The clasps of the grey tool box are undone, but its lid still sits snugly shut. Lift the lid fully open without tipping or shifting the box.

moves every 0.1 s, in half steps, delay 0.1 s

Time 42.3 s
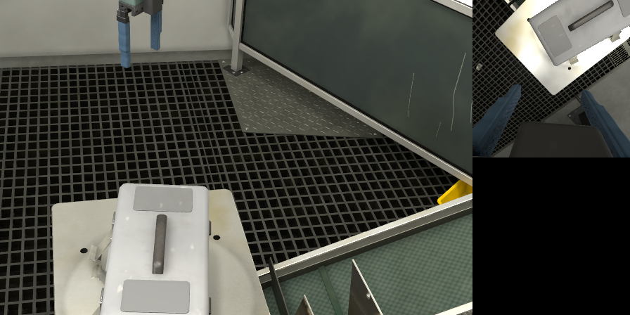C538 R464688563500600500444500417080e423656617

hold
R496514492501504496500e496496505
R488536479505512491500e489486513
R480560466509520484500e487474515
R475578454511524480500e491470508
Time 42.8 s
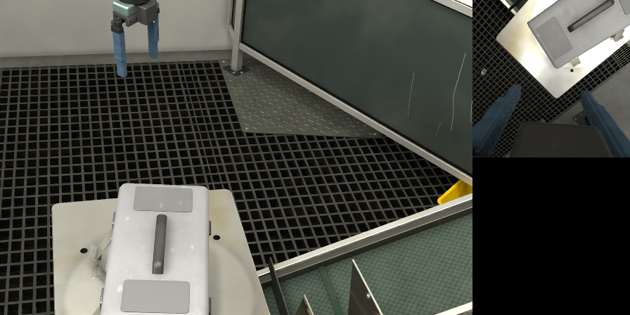C538 R463693560505600503439505421080e422655618

R470586450511528478500e504494493
R468586450511528478500e514516484
R469586448511528478500
R469586446511528478500
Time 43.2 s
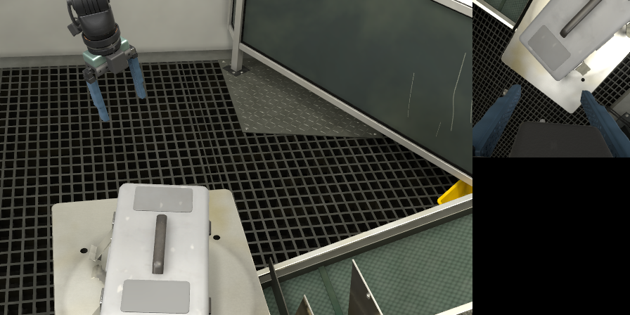C538 R456712549523597510427523436080e423653617

R469586446509530478500
R469586446510530476500
R471586446512528477500
R473586447511528478500
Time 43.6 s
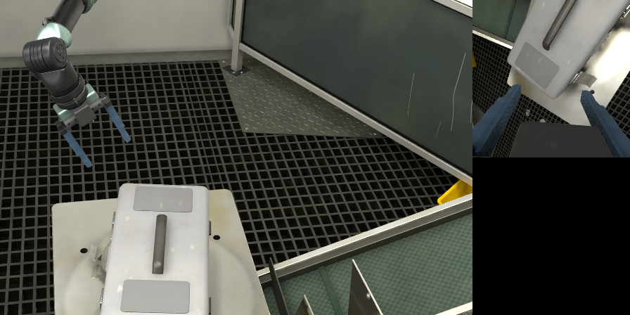C538 R450732537542590511420542457080e430660606

R477588448511528478500e524540413
R480588447512528477500
R485590449512528477500e505564413
R487592449511530478500e495570420
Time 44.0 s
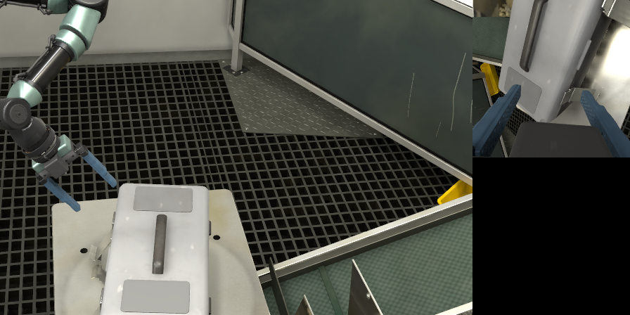C538 R445752525559580508422559479080e436670586

R492582455511526480500
R497566463508520484500
R501542477505514491500
R501518492
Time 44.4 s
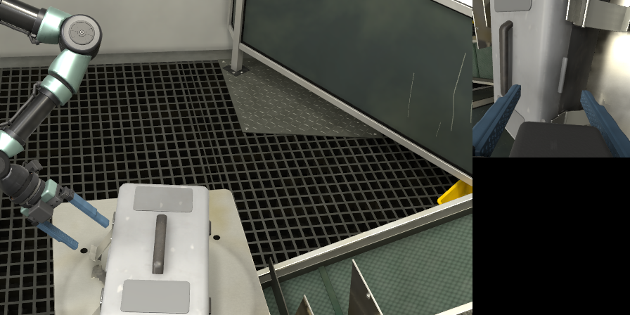C538 R443768516570571503429570497080e434684570

R498502499500502500500
hold
R500500500
R513510500501500492500
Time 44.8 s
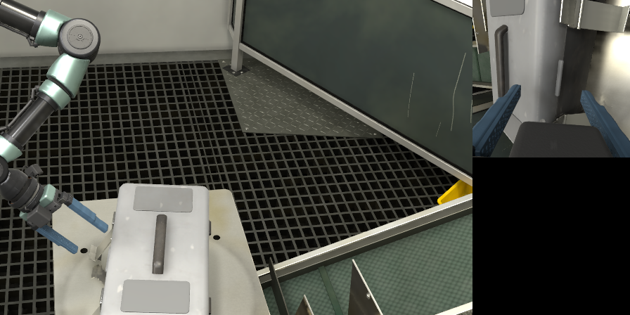C538 R443769516571571502429571499080e433685568

R529524501501500479500
R540530500499500472500
R544528502500500468500
R537522502501500471500
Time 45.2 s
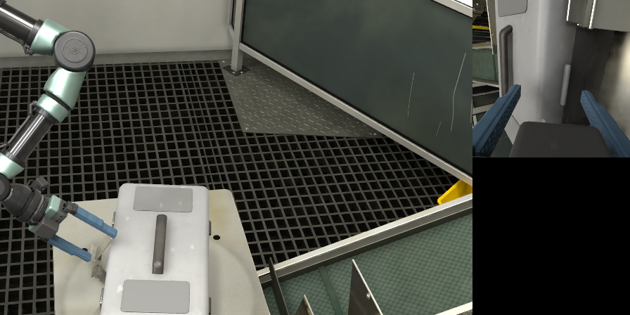C538 R450774516581558502442581498080e431689565

R528514499501500479500
R519506500500500487500
R513502500500500494500
R508496501
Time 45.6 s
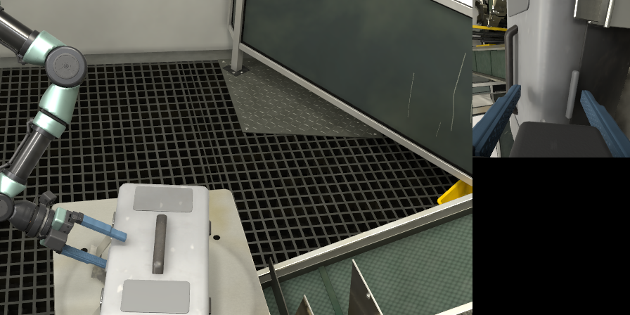C538 R456777516589546503454589499080e428695560

R504492501
R502486501499500504500e510480501
R504478499499500510500e518468510
R509470499501500517500
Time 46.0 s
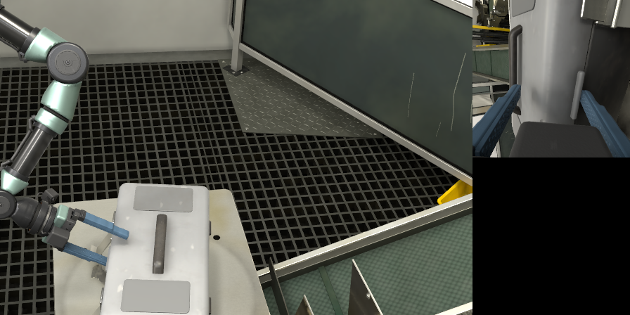C538 R457775516588548502452588499080e429693561

R515460499499500523500
R521452501499500527500
R527444501500500532500
R532444500499500534500
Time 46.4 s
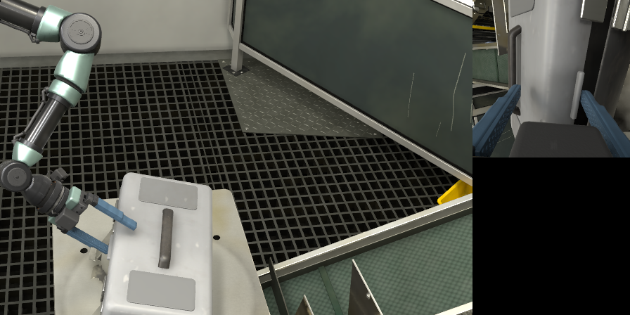C538 R459766516576565502435576499080e434682568

R535446501499500534500e512424546
R542448501499500534500
R546452500499500534500
R550458502498500533500
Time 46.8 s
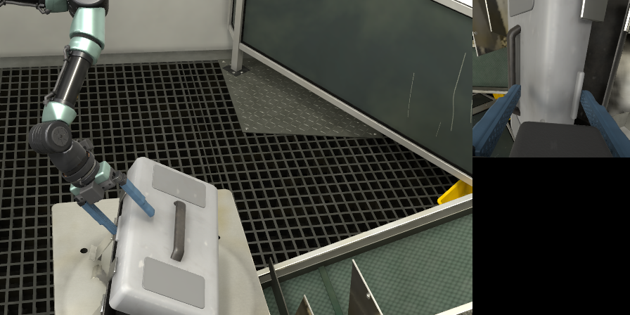C538 R466755516556583502417556498080e437665579

R554462501498500531500
R554468501499500529500
R555472499498500525500
R557478500500500519500
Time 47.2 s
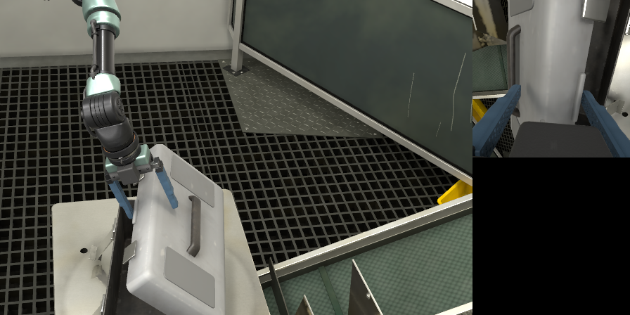C538 R476747517533594501406533498080e437658583

R556484502499500516500
R552486502498500512500
R548490501500500506500
R546492500
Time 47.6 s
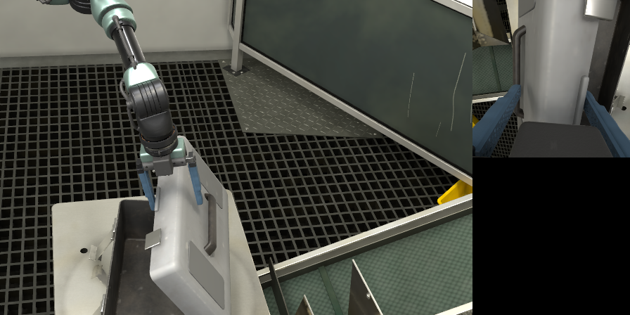C538 R488743517521598501402521497080e437660580

R542494499500500500500
R540496500499500497500e500498481
R536500499500500494500
R540502500501500490500
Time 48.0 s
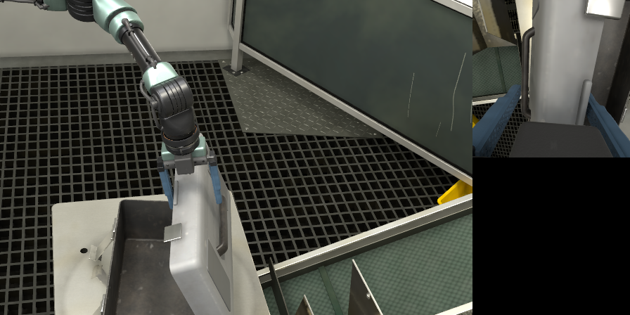C538 R497742517521598501402521497080e437661574

R544504500499500489500
R550504502499500485500
R554508501500500481500
R554510501501500479500
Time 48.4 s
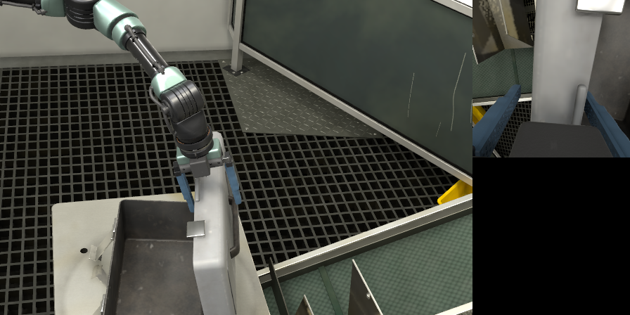C538 R507743517530595501405530498080e437663570

R553512499501500479500
R551514500501500479500
R546514500501500479500
R542514501500500481500
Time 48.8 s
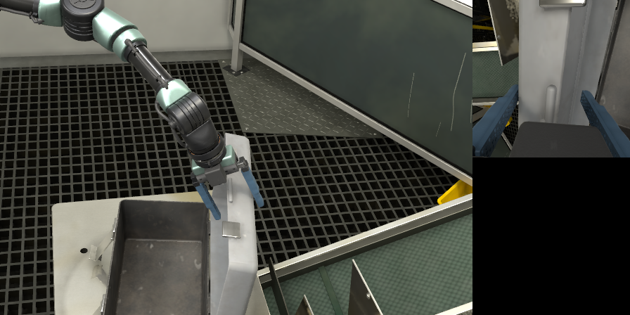C538 R519746518545589501411545498080e437667566

R534512499499500485500
R528508499499500489500
R523506499501500492500
R517502499
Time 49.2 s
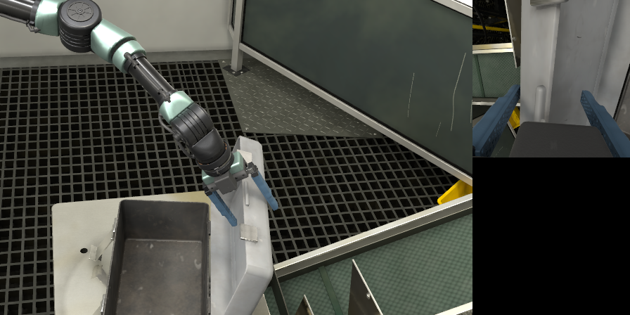C538 R526748518553585501415553498080e436671562

hold
hold
hold
R500496500
R496484501
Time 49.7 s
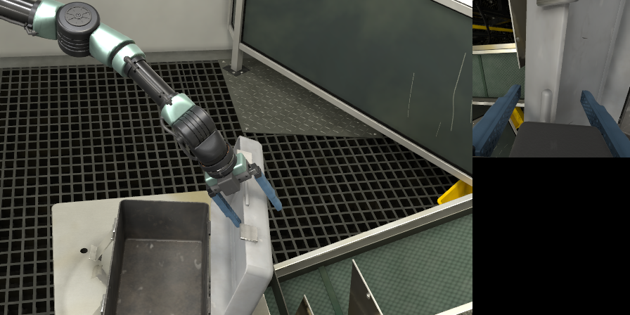C538 R528748518554584502416554498080e435673560

R491466501e510468522
R479448499e508450539
R465436499e509442549
R454428500
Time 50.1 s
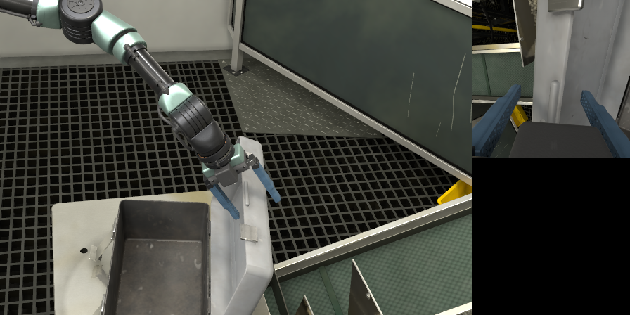C538 R525741517555584501416555498080e437666565

R449426502
R451430501e496438539
R454438500e493442529
R465454499
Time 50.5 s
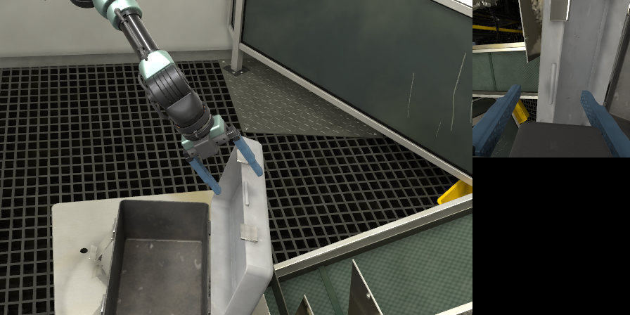C538 R515725518555584501417555498080e437652575

R477470499
R490486499
hold
hold
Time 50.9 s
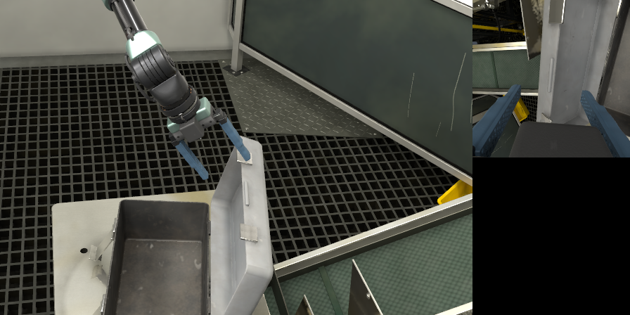C538 R509718518555584502416555498080e436646579

hold
R500500500
hold
hold
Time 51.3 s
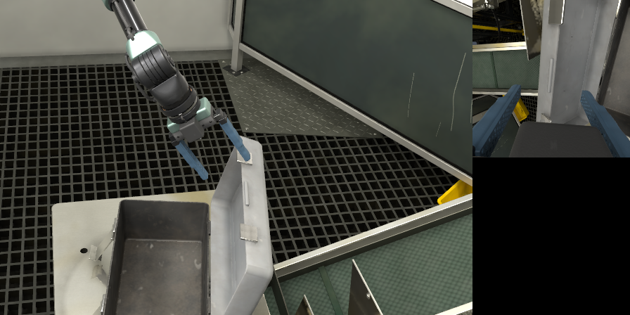C538 R509718517554584502416554498080e436646578

hold
hold
hold
hold
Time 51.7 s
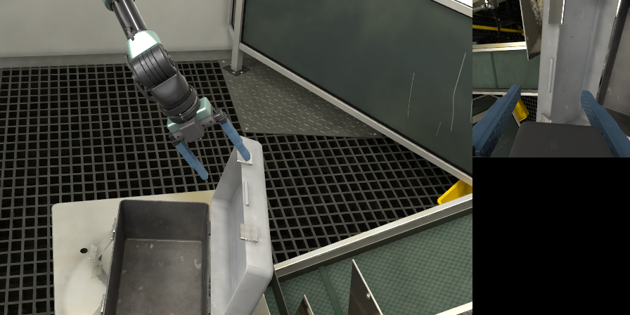C538 R509718517554584502416554498080e436646578

hold
hold
hold
hold
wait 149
done
